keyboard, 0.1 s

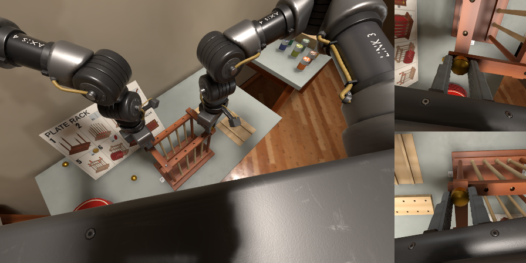R 50 507 298, 0 100 0, -58 0 -81, 26. L -178 506 235, 1 100 0, 65 0 -76, 25. Base. Head -11 61. Camera 1574, 0 88 48, 100 0 0

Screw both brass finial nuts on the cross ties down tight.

R> d1 z14 L> z15
